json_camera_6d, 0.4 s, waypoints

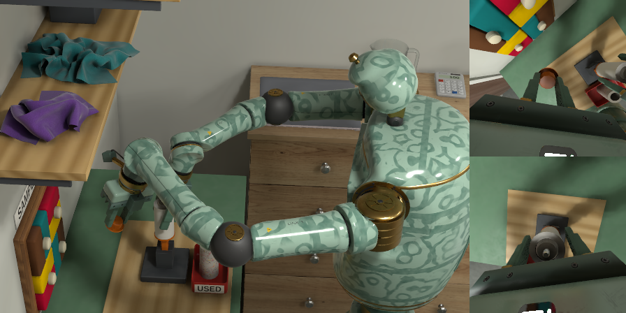R -187 151 1995, -34 81 47, -29 -57 77, 66. L -275 146 1822, -37 71 60, 76 -14 63, 30. Base. Camera 1481, 3 -81 -58
{"right": {"position": [-0.187, 0.151, 1.995], "rotation": [-0.893, -0.122, -0.432, -0.294, -0.568, 0.769], "gripper": 0.066}, "left": {"position": [-0.275, 0.146, 1.822], "rotation": [-0.533, -0.693, 0.485, 0.760, -0.142, 0.634], "gripper": 0.030}, "base": [0.000, 0.000, 0.000]}

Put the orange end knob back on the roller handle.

{"right": {"position": [-0.184, 0.141, 1.989], "rotation": [-0.893, -0.124, -0.434, -0.294, -0.568, 0.768], "gripper": 0.066}, "left": {"position": [-0.275, 0.146, 1.822], "rotation": [-0.533, -0.693, 0.485, 0.761, -0.142, 0.634], "gripper": 0.001}, "base": [0.000, 0.000, 0.000]}
